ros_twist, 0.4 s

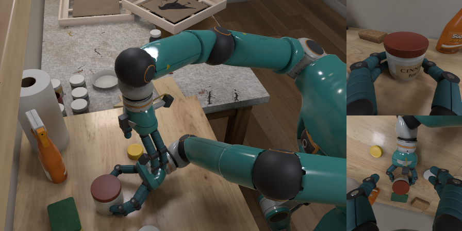R 622 -31 161, 0 0 -100, -41 91 0, 109, tips 0 -64 145, 12 62 147, -12 62 146. L 713 -9 30, 94 24 -24, 25 -97 0, 64, tips 0 42 145, 12 -39 147, -12 -38 147. Camera 677 443 743, -18 -68 -70, -97 25 1

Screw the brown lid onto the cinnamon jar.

right_twist: {linear: {x: 0.000, y: 0.000, z: 0.001}, angular: {x: 0.00, y: 0.00, z: 0.00}}
right_gripper: {position: 0.110}
right_thumb: {thumb_x: 0.000, thumb_y: 0.000, thumb_z: 0.000}
right_index: {index_x: 0.000, index_y: 0.000, index_z: 0.000}
right_middle: {middle_x: 0.000, middle_y: 0.000, middle_z: 0.000}
left_twist: {linear: {x: 0.010, y: 0.001, z: -0.003}, angular: {x: 0.00, y: 0.00, z: 0.00}}
left_gripper: {position: 0.050}
left_thumb: {thumb_x: 0.000, thumb_y: 0.058, thumb_z: 0.017}
left_index: {index_x: 0.000, index_y: -0.052, index_z: 0.016}
left_middle: {middle_x: 0.000, middle_y: -0.052, middle_z: 0.016}
